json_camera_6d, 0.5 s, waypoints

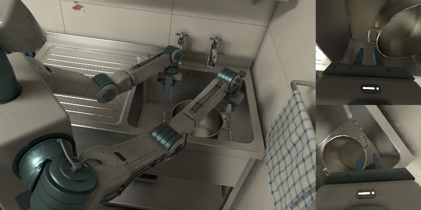R 316 8 1222, 24 52 82, 74 45 -50, 28. L 43 -42 1343, -13 91 39, 99 14 -1, 28. Camera 1197, 7 -72 -69
{"right": {"position": [0.316, 0.008, 1.222], "rotation": [0.632, -0.726, 0.271, 0.736, 0.453, -0.502], "gripper": 0.028}, "left": {"position": [0.043, -0.042, 1.343], "rotation": [0.069, -0.385, 0.920, 0.990, 0.143, -0.014], "gripper": 0.028}}

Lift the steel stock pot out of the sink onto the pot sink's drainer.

{"right": {"position": [0.312, 0.056, 1.268], "rotation": [0.632, -0.726, 0.271, 0.736, 0.453, -0.503], "gripper": 0.028}, "left": {"position": [0.036, 0.015, 1.394], "rotation": [0.065, -0.385, 0.920, 0.990, 0.141, -0.011], "gripper": 0.029}}
